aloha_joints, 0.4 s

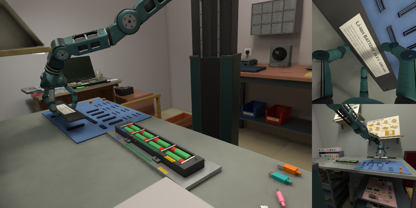R joints 32 50 31 -32 -53 -126, 556 -350 915, 0 0 -100, -30 95 0, 77, tips 0 -44 152, 45 26 152, -38 22 152. Torso joints 782. Base. Camera 943 507 1161, -72 -63 -29, -64 77 -8
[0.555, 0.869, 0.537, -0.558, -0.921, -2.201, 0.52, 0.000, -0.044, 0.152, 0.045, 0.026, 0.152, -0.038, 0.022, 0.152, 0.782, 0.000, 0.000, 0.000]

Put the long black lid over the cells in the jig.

[0.496, 0.757, 0.822, -0.564, -1.107, -2.163, 0.42, 0.000, -0.036, 0.151, 0.031, 0.018, 0.150, -0.030, 0.017, 0.150, 0.782, 0.000, 0.000, 0.000]
